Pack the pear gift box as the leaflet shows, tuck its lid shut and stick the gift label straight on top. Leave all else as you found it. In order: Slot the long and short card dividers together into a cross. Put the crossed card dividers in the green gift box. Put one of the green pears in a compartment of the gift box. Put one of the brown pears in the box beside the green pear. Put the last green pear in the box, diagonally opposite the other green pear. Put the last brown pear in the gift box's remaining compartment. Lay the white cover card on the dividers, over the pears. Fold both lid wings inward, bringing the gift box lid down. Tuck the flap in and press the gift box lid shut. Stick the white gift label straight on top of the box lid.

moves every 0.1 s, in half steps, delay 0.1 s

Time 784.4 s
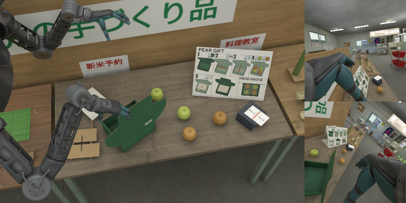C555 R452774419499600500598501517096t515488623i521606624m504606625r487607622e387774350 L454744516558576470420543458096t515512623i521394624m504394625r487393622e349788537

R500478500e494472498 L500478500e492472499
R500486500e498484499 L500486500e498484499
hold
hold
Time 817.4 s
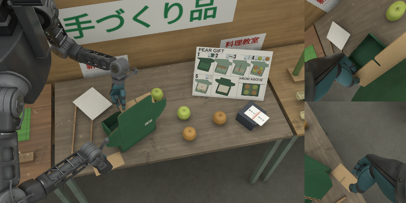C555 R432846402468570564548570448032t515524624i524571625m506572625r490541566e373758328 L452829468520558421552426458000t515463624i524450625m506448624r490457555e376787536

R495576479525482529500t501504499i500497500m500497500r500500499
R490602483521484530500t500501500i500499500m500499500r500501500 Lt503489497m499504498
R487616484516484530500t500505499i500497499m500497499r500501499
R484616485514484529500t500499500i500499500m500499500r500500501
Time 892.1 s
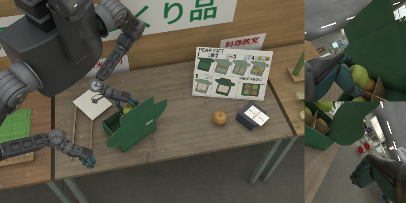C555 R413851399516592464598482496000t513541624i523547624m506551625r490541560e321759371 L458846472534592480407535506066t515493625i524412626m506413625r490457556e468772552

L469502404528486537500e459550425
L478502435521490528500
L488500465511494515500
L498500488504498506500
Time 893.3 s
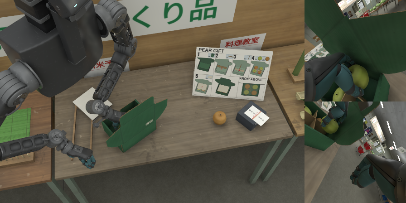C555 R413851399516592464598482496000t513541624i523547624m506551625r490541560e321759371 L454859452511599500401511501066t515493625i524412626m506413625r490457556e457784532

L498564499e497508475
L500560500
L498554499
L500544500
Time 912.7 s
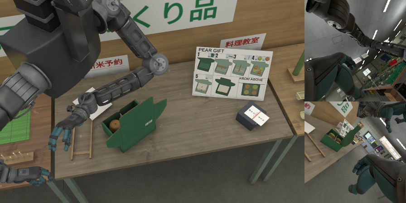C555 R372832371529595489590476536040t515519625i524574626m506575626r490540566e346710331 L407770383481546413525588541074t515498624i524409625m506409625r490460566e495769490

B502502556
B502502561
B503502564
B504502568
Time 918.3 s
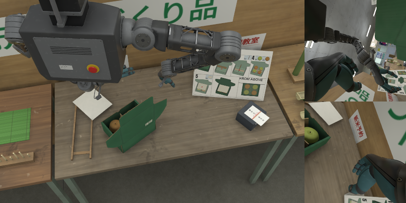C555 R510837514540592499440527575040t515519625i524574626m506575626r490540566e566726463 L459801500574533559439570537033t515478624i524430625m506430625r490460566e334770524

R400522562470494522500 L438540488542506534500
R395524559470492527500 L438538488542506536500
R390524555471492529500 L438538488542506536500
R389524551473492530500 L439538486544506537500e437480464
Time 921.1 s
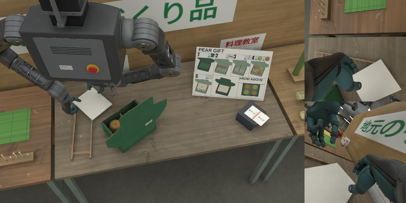C555 R404868527462591514414459531040t515519625i524574626m506575626r490540566e513781495 L382861495549572549547431555032t515477624i524430625m506429625r490460566e308758512

L487518506494506515500
hold
hold
hold
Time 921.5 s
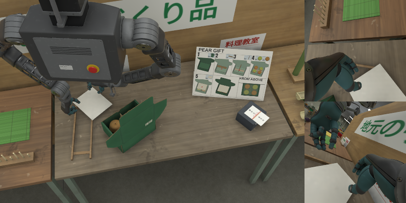C555 R404868527462591514414459531040t515519625i524574626m506575626r490540566e513781495 L380864495545577546553436555032t515477624i524430625m506429625r490460566e309759514

hold
R500528504
R502552507
R503554514
R502540505
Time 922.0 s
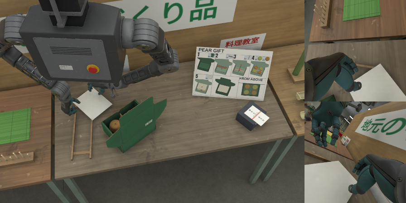C555 R404875528462591514414459531040t515519625i524574626m506575626r490540566e507779504 L380864496545577546553436555032t515477624i524430625m506429625r490460566e310759514

R502530501
R500522500
R500514500 L500500500
R501508498
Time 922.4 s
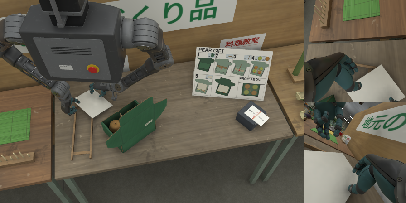C555 R404880529462591514414459531039t515520624i524574626m506575626r490540566e503779506 L380864495545577546553436555032t515477624i524430625m506429625r490460566e310759514

Rt500498500
R499506497
Rt500495501
Rt501495501
Rt501494501
Rt501494501
Rt501493501
L500508500
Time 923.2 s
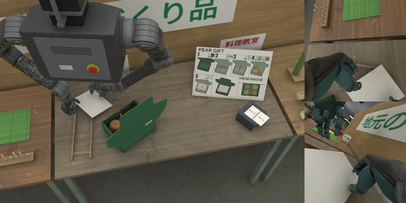C555 R404881529462591514414459531037t514522624i524574626m506575626r490540566e503780506 L380864495545577546553436555032t515477624i524430625m506429625r490460566e310759514

Rt502492501 L505526504
L508544507500498500500
Rt502492501 L509552510
Rt502491501 L509548510500498500500t500498500i500501500
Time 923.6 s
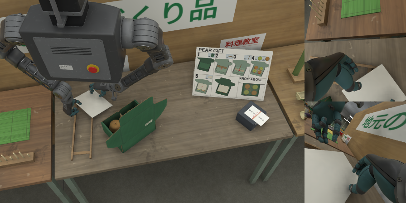C555 R404880529462591514414459531038t515521624i524574626m506575626r490540566e503780506 L381870497545576546553436555032t515477624i524430625m506429625r490460566e312762515

L514540514500498500500t500494499i500503500m500503500r500500499
L518530520t500499500i500501500m500501500r500500501
Rt502491502 L525520525t500495499i500503499m500503499r500500499
L523510524t499500500i500501500m500501500r500500501
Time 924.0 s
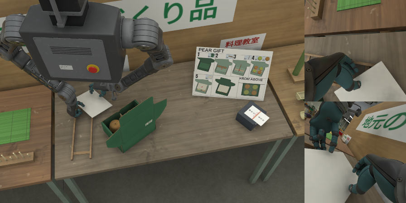C555 R404880529462591514414459531039t515521624i524574626m506575626r490540566e503780506 L385878501544576547552435556027t515473624i524432625m506431625r490460566e319767516

Rt502490501 Lt500496499i500503499m500502499r500500499
L503500503t501493498i499504499m500503499r500500497
L499500497t500502501i500499501m500500501r500500501
Lt500500501i500502501m500503501
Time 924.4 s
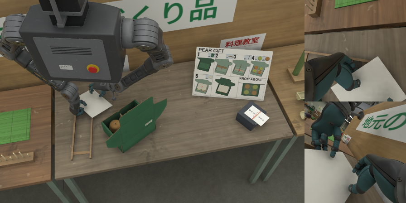C555 R404880529462591514414459531039t515520625i524574626m506575626r490540566e503779506 L387879503544576547552436556018t516468623i523436624m506434624r490460564e320767517

Lt499500502m500503501r500500502
Rt501490501 Lt500497500i500505500m500505500
Lt500495500i500505500m500505500
Lt500495500i500505500m500505500
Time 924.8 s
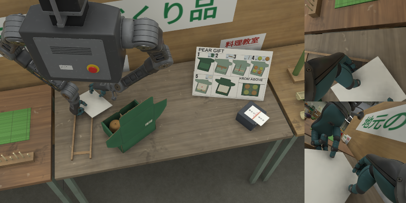C555 R404880529462591514414459531039t515520625i524574626m506575626r490540566e503779506 L387879503544576547552435556014t515468624i524439626m506438625r490460566e320767517

Rt501489501 Li500505500m500505500
Rt501489500 Lt500496500i500505500m500505500
Lt500499500i500505500m500505500
Li500503500m500505500
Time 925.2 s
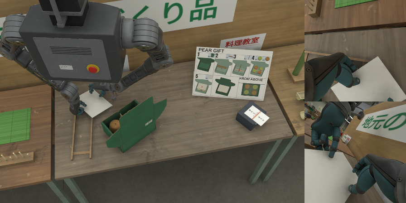C555 R404880529462591514414459531040t515519624i524574626m506575626r490540566e503780506 L387879503544576547552436556006t515465625i524444626m506445625r490460566e320767517

Lt500498499m500501499
Lt500492498i499504499m500501499r500500499
Lt501488497i499506498m500502498r500500497
Lt501486496i498507497m500504498
Lt501488496r500500497
Lm499505498r500500497
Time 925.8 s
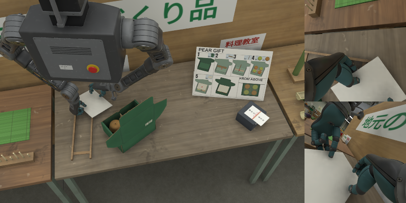C555 R404880529462591514414459531040t515519624i524574626m506575626r490540566e503780506 L387879503544576547552435556003t515463625i524445626m507446625r490460563e320767517

hold
Lr500500497
hold
Lm500504498r500499497
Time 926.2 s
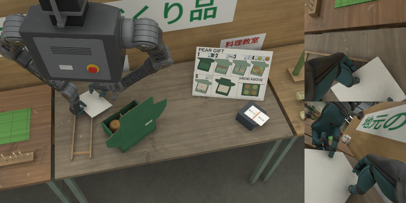C555 R404880529462591514414459531040t515519624i524574626m506575626r490540566e503780506 L387879503544576547552435556002t515463624i523445625m506446625r490460560e320767517

L501502496
hold
Lr500499498
hold
Rt501490502
R505506493
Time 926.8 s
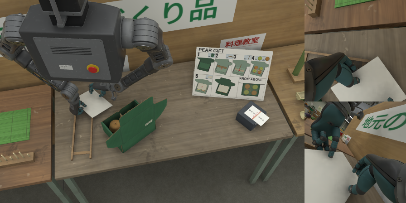C555 R404880529462591514414459531040t515519624i524574626m506575626r490540566e503780506 L387879503544576547552435556002t515463624i523445625m506446625r490458556e320767517

R505482493
R504452495 L501498496
R506430507t501498500 L500478496
R511428522t499507499 L494454498
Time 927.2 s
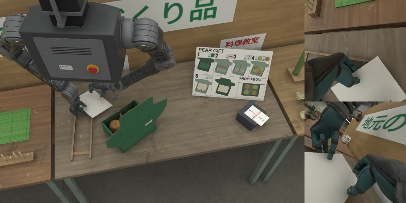C555 R404876529462592514414460531049t516510626i524574626m506575626r490540566e507780503 L387879502544576547552435556002t515463624i523445625m506446625r490458556e320767517

R519436538t499509499 L493438497
R527446547t499507499 L494434493
R521464539 L497436497
L496442499
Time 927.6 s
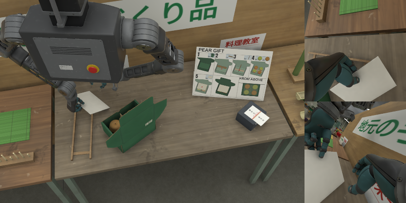C555 R409862537462591514414460531041t515518625i524574626m506575626r490540566e519777500 L386866501544577547552436556000t515462624i523447625m506447624r490458556e313761517

L497458497
L497476497
hold
hold
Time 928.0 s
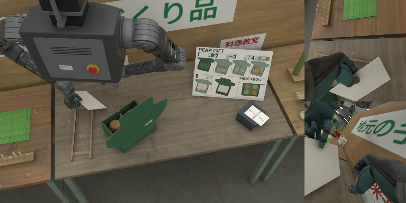C555 R409861537462591514414459531040t515519625i524574626m506575626r490540566e519777500 L385858501544577547552436556000t515462624i523447625m506447624r490458556e310758517

R500500500 Lt501489496i500503499r500499500
hold
L500500500
hold
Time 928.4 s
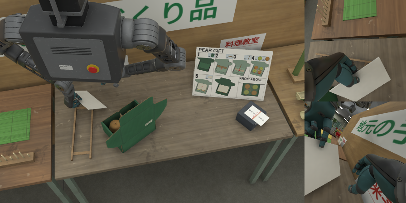C555 R409861537462591514414459531040t515519625i524574626m506575626r490540566e519777500 L385858501544577547552436556000t515461624i524447625m506447624r490457556e310758517

hold
L499500502
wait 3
R525500523500510500500 L509488499493490497500
R550500548500520500500e522494487 L521476502483480493500
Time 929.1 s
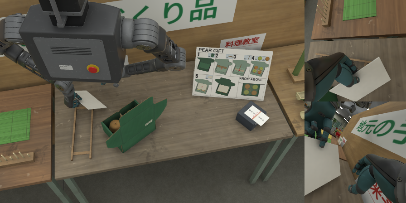C555 R409861537462591514414459531040t515519625i524574626m506575626r490540566e519777500 L385858501544577547552436556000t515461624i524447625m506447624r490457556e310758517

R565502558500524500500e526492484 L537462504471470491500
R559500558502522501500 L545452505463462490500
R535500536500514500500 L549446502459458488500
R514500514 L549448502460456486500
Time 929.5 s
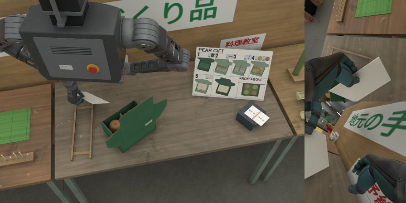C555 R420861548464591519420459543040t515519625i524574626m506575626r490540566e524775497 L391851501540582541536445576000t515461624i524447625m506447624r490457556e310755520

L544450502459454488500
L542452504461454491500
L539458500465456497500
L533466498469454503500
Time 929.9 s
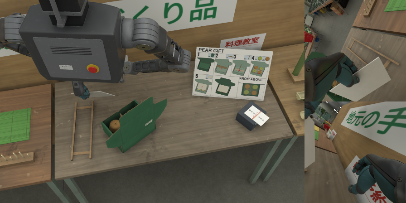C555 R422861550465591520421459545040t515519625i524574626m506575626r490540566e524776496 L402840501534590527500471596000t515461624i524447625m506447624r490457556e309752522

R500500500 L529470497472454506500
L525474497472454510500
L521478495473454513500
L519482497474452518500
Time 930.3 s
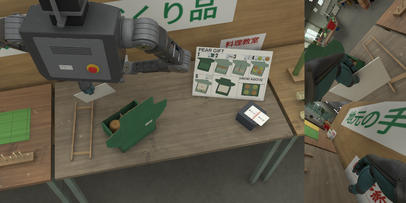C555 R422861550465591520421459545040t515519625i524574626m506575626r490540566e524776496 L407834500521596518469489595000t515461624i524447625m506447624r490457556e310754522

L514486497477452521500
L514488497478454523500e513510505
L512490496477454525500
L510492497476454527500
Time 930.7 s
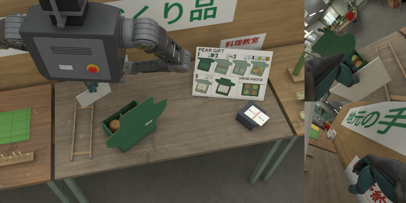C555 R422861550465591520421459545040t515519625i524574626m506575626r490540566e524776496 L410831499502600505440497580000t515461624i524447625m506447624r490457556e312756522

L506496496477454530500
L507496494479454532500
L504498495478454534500
L503500497478454534500
